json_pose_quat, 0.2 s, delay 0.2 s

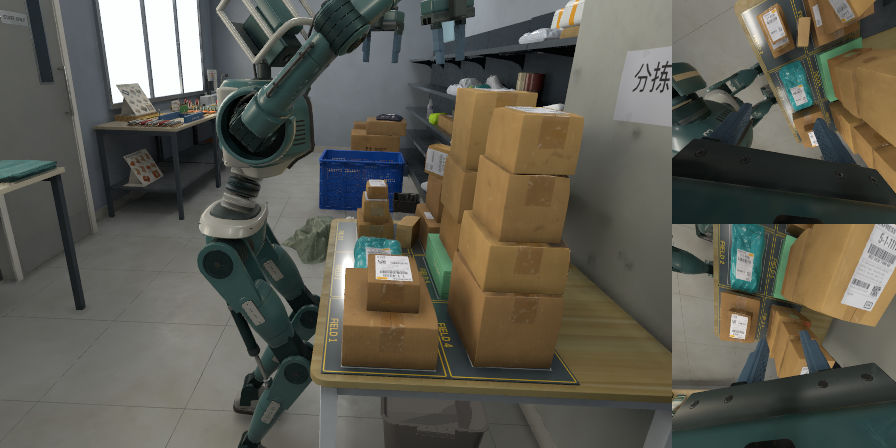R 487 -181 1336, 18 4 -98, 87 46 18, 44. L 345 100 1335, -3 -2 -100, 82 -58 -1, 86. Base. Camera 281 -1242 1307, -4 94 -34, 100 5 3
{"right": {"position": [0.487, -0.181, 1.336], "rotation": [0.066, 0.515, 0.852, 0.064], "gripper": 0.044}, "left": {"position": [0.345, 0.100, 1.335], "rotation": [0.001, 0.887, 0.461, -0.015], "gripper": 0.086}, "base": [0.000, 0.000, 0.000]}

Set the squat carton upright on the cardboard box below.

{"right": {"position": [0.488, -0.181, 1.337]}, "left": {"position": [0.414, 0.142, 1.281], "rotation": [0.001, 0.814, 0.581, -0.010]}}
